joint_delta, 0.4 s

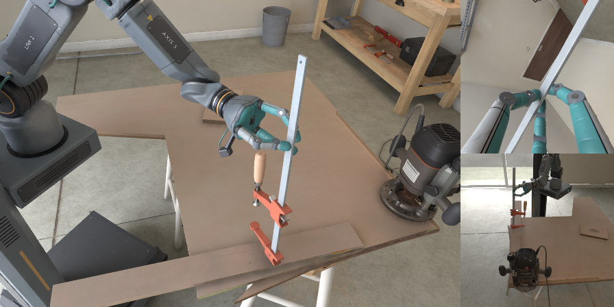R joints 71 37 102 -152 64 45, 149 -715 1155, -28 -96 -6, 96 -28 0, 12, tips 0 -1 143, 16 14 149, -12 15 148. Torso joints 530. Camera -314 -840 1553, 65 34 -67, 49 -87 3

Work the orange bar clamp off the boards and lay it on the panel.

R398409688543635481488t500514491i493488495m504488497
